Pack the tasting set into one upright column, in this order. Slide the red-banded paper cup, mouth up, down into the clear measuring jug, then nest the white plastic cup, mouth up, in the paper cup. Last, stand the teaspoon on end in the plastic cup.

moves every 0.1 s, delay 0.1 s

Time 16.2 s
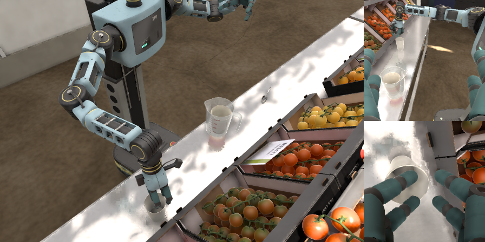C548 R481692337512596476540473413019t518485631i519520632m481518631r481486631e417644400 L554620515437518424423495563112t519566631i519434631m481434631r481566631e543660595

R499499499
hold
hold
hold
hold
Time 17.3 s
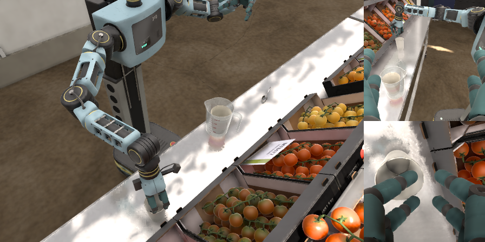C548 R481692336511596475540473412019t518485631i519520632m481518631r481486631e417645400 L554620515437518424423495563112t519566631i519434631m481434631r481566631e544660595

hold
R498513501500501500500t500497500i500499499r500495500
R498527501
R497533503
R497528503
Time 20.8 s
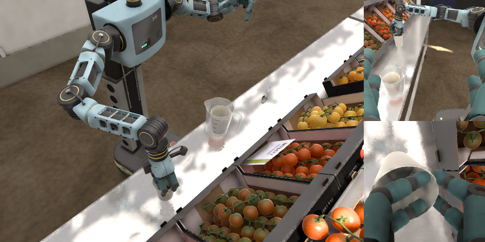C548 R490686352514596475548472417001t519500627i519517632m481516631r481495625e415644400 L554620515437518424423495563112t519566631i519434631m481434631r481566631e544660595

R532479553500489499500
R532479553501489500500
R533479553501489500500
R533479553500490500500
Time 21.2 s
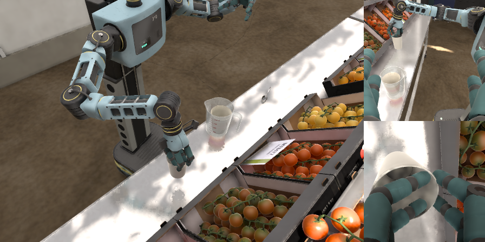C548 R502679371518596477558471424001t519500627i519517632m481516631r481495625e420643400 L554620515437518424423495563112t519566631i519434631m481434631r481566631e544660595

R532479553500490500500
R532479553500489499500
R532480552501489499500
R532481552500489499500
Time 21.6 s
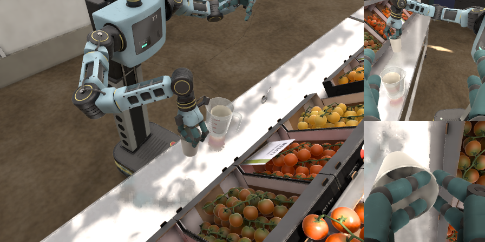C548 R514671389521596479568470433001t519500627i519517632m481516631r481495625e431643401 L554621515437518424423495563112t519566631i519434631m481434631r481566631e544660595

R532482553500490500500
R532484553500490500500
R532486554500490500500
R532489554500490499500
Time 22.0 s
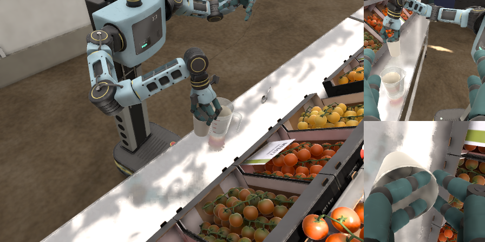C548 R526665408523596482576471442001t519500627i519517632m481516631r481495625e445641404 L554621515437518424423495563112t519566631i519434631m481434631r481566631e543660595

R532491553500491499500
R532493552500491499500
R529495548500492499500
R525497543500493499500
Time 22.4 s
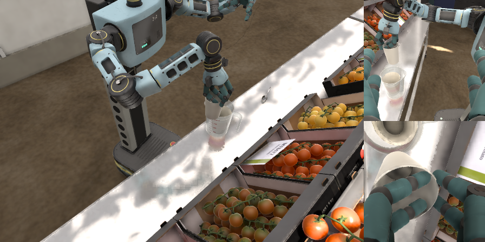C548 R538663427525595484582470451001t519500627i519517632m481516631r481495625e459639411 L554621515437518424423495563112t519566631i519434631m481434631r481566631e543660595

R520498536501494499500
R516500528
R509500517500497499500
hold
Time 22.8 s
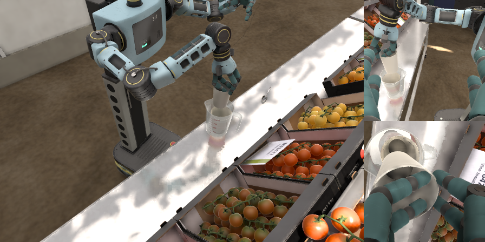C548 R545662439526595486585470456001t519500627i519517632m481516631r481495624e467637417 L554621515437518424423495563112t519566631i519434631m481434631r481566631e543660595

hold
R498499499
hold
hold
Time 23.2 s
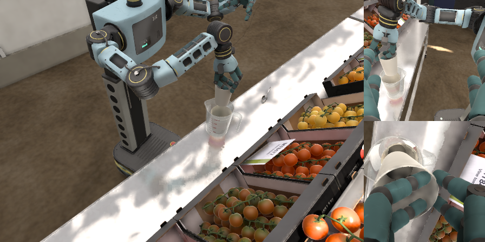C548 R546662440527595486585469457001t519500627i519517632m481516631r481495624e467637417 L554621515437518424423495563112t519566631i519434631m481434631r481566631e543660595

R499499500
R498507500499500499500
R496521500498500498500
R494537499496500497500
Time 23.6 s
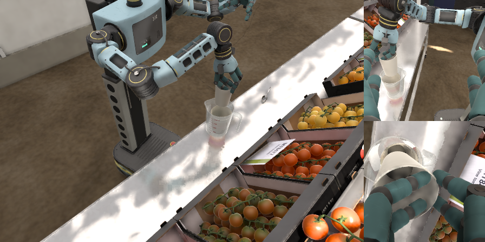C548 R546665441528595485585468457001t519500627i519517632m481516631r481495624e466639416 L554621516437518424423495563112t519566631i519434631m481434631r481566631e543660595

R494550499496500497500
R495554499496500497500
R496552500
R497545500
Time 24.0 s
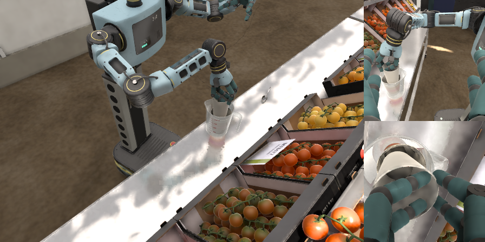C548 R545683440531593480583463459001t519500627i519517632m481516631r481495624e462647414 L554621515437518424423495563112t519566631i519434631m481434631r481566631e543660595

R498535500
R498527500
R498520500
R498513500
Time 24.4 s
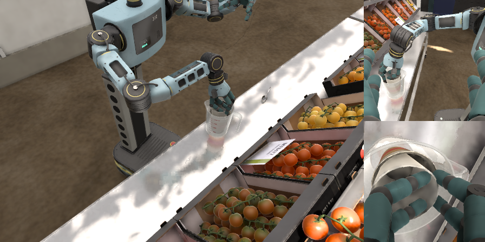C548 R545694440531593480583463459001t519500627i519517632m481516631r481495624e461651414 L554621515437518424423495563112t519566631i519434631m481434631r481566631e543660595

R498506500
R498502500
hold
hold
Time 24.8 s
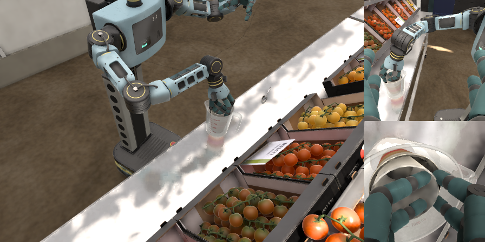C548 R545696440531593480583463459001t519500627i519517632m481516631r481495624e460652414 L554621515437518424423495563112t519566631i519434631m481434631r481566631e543660595

hold
hold
R498499499
hold
R498499499
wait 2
Rt500494502i500501500m500498500r500495502
Ri500501500m500497499
Ri500499500m500496499r500495502
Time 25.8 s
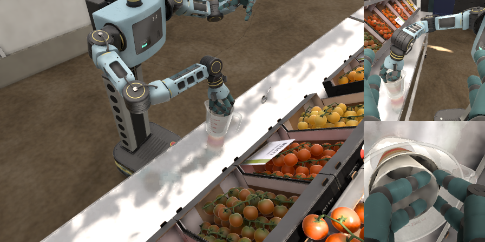C548 R544696440531593480583463459004t519497628i519517632m481516631r481494625e460652414 L554621515437518424423495563112t519566631i519434631m481434631r481566631e543660595

Rt500495501i500499500m500498499r500495502
Rt500494501m500500501r500495502
Rm500502501r500495502
Rt500494501
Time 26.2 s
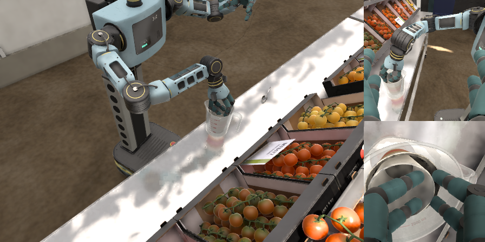C548 R544696440531593480583463459010t519490630i519517632m481514631r481488628e460652414 L554621515437518424423495563112t519566631i519434631m481434631r481566631e543660595

Rt500494501m500501500r500499500
Rt500494501r500501501
Rt500495501r500501501
hold
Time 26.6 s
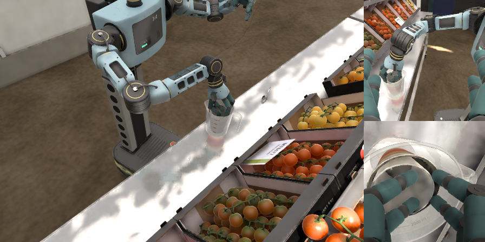C548 R544696440531593480583463459017t519484631i519517632m481516631r481486628e460652414 L554621515437518424423495563112t519566631i519434631m481434631r481566631e543660595

hold
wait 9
R498492499 L501499500500494500500t500488500i500512500m500512500r500488500
R498483500 L505499500500488500500
R498470500 L508500500500483500500t500489500i500511500m500511500r500489500
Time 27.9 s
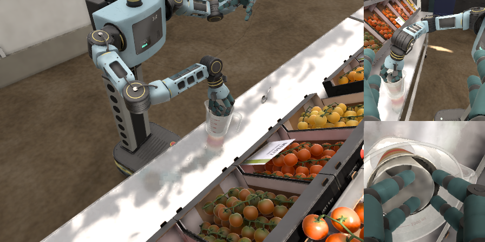C548 R544695440531593480583463459019t519481631i519517632m481516631r481487629e460651414 L555621515440518422420495560105t519560632i519439632m481439632r481561632e542660598

R497462498500501500500r500501501e505487500 L510501500500480500500t500489499i500510499m500510499r500490499
R487460489500503500500r500502501 L511503500500478501500t500489499i500511500m500511500r500489500
R476464478500505500500 L512505500501477502500t500489494i500511496m500511496r500489496
R464475467499508500500r500501501 L512506499501478503500t500486486i500512489m500512489r500488489
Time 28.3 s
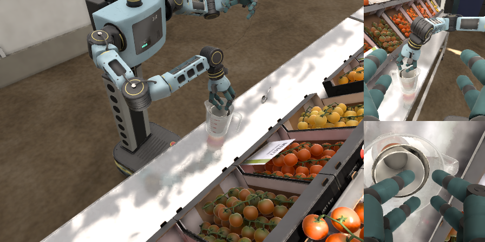C548 R542682438531593479582463457019t519481631i519517632m481516631r481488630e458646411 L560621515461517410408494539078t519546631i519452631m481452631r481548631e536660606

R457485460500510500500r500499501 L512508498501478503500t500484483i500515484m500515484r500485484
R454492456500511500500r500499501 L513511498501478504500t500487486i500515484m500515484r500485484
R453495456500511501500 L513513499501478505500t500491490i500512487m500512487r500488487
R453496456500511501500 L514516499501478506500t500492494i500509491m500509491r500491491
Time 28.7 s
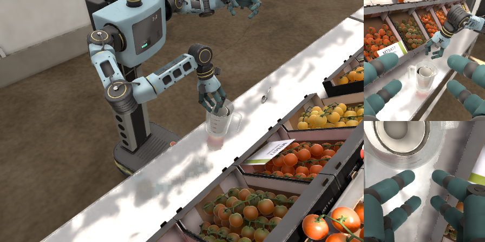C548 R528677424529593476577462448019t519481631i519517632m481516631r481488631e443645404 L565625514486517403401489512044t519528613i519469616m481469616r481531616e530662612

R453496456500511501500 L514517499501478507500t500491497i500508495m500508495r500492495
R453496456500511501500 L514520499501479508500t500497499i500509497m500509497r500491497
R454496456500511501500 L513522499501479509500t500496500i500503499m500503499r500497499
R455496458500511500500 L513524499501480511500t500499500i500501499m500501499r500499499
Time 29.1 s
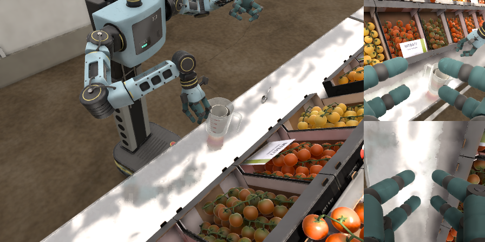C548 R512675408525593473570463438019t519481631i519517632m481516631r481487631e425643400 L571632514510518402403480486026t519521609i519479609m481479609r481521609e524665616

R458496461500510500500 L513526499500480512500t500496498i500504497m500504497r500496497
R464496467499508500500 L514527499500481512500t500498500i500503500m500503500r500497500
R471497474499507501500 L514529499500481513500t500497498i500505498m500505498r500495498e492494509
R482498484 L514530499500482513500t500501501i500499501m500499501r500501501
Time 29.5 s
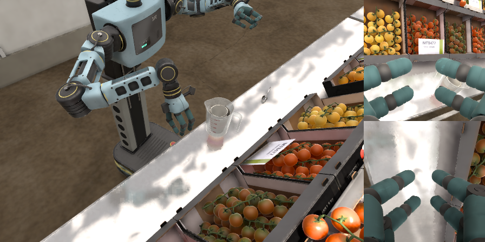C548 R498674395522593470562462431019t519481631i519517632m481516631r481487631e411641400 L577641514530522407413467464020t519518608i519481608m481481608r481519608e520665619

L514531500500482514500t500501501i500500501m500500501r500500501
L514530500500482514500
L514529499501482514500
L514527499501482514500
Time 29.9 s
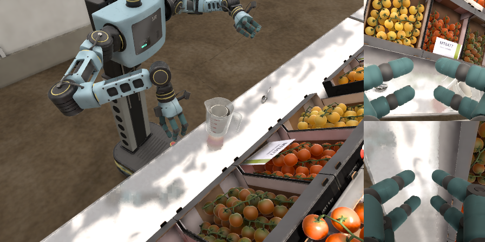C548 R495674392521593469560463430019t519481631i519517632m481516631r481487631e409640401 L583652513546528416430453446021t519518609i519482609m481482609r481518609e519664620

L514525499501482515500
L514524500501482515500
L513523500502483515500
L513521499502483515500
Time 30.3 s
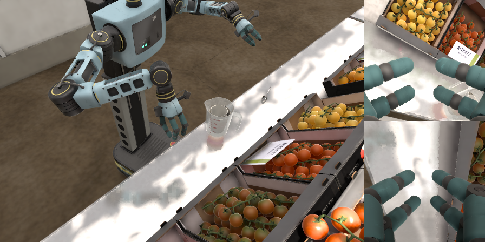C548 R495674392521593469560463430019t519481631i519517632m481516631r481487631e409640401 L589662513557538427452443433021t519518609i519482609m481482609r481518609e524664617

L513520499503483516500
L514518499503484516500
L513517499503484516500
L513516499503485516500
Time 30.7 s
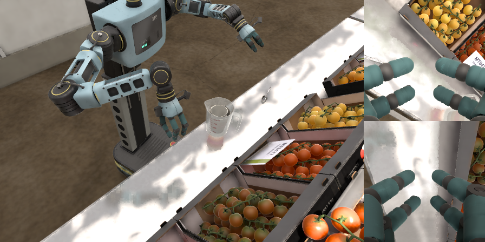C548 R495674392521593469560463430019t519481631i519517632m481516631r481487631e409640401 L594670513561552440479438424021t519518609i519482609m481482609r481518609e530665610

L512515499503485517500
L513513499503485517500
L512512498504485517500
L512512498504485517500
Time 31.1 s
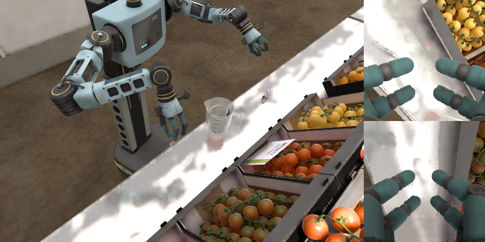C548 R495674392521593469560463430019t519481631i519517632m481516631r481487631e409640401 L599675512559567454506439421021t519518609i519482609m481482609r481518609e536669600

L512511499504485517500
L512511499504485517500
L513510499504486517500
L513509499504486517500
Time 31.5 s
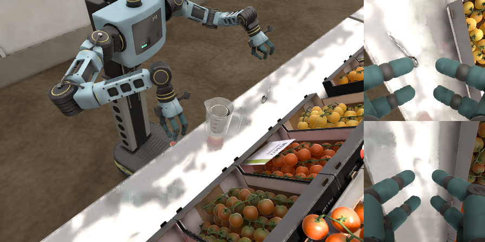C548 R495674392521593469560463430019t519481631i519517632m481516631r481487631e409640401 L604680512550580467533448422021t519518609i519482609m481482609r481518609e542669588

L513508499504486517500
L512508499504486517500
L512507499504486517500
L512507499504487517500e512483469
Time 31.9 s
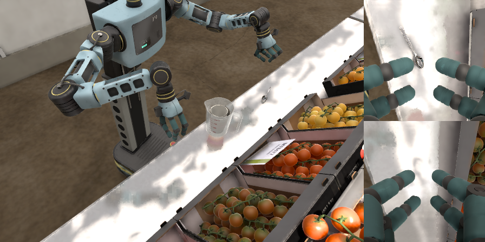C548 R495674392521593469560463430019t519481631i519517632m481516631r481487631e409640401 L608684512536591479556461427021t519518609i519482609m481482609r481518609e547666576

L513506499504487517500e511479470
L513506500504486517500
L513506500504486517500
L513506500504487517500
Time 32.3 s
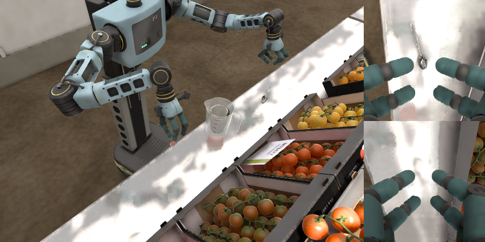C548 R495674392521593469560463430019t519481631i519517632m481516631r481487631e409640401 L613687511517598488574479437021t519518609i519482609m481482609r481518609e551658565

L512505500503488516500
L510503500503490513500
L507502500502492510500
L503501501502495506500
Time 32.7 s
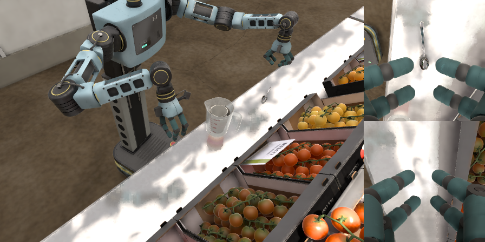C548 R495674392521593469560463430019t519481631i519517632m481516631r481487631e409640401 L617689511499600493585497447021t519518609i519482609m481482609r481518609e552646551

hold
hold
R499499501
hold
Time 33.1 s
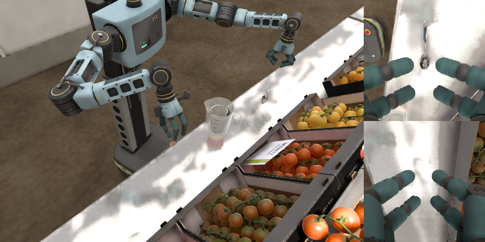C548 R495674392521593469560463430019t519481631i519517632m481516631r481487631e409640401 L618689511495600494587501450021t519518609i519482609m481482609r481518609e551641547

hold
hold
L497499501
R500500502
hold
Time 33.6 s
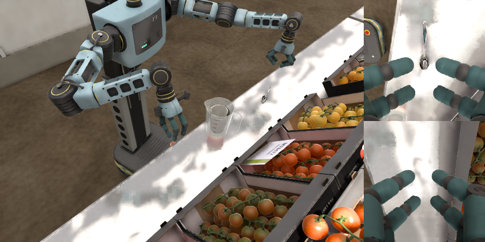C548 R495674392521593469560463430019t519481631i519517632m481516631r481487631e409640401 L618689511496600494587501450021t519518609i519482609m481482609r481518609e551642548

L497500502
hold
hold
hold
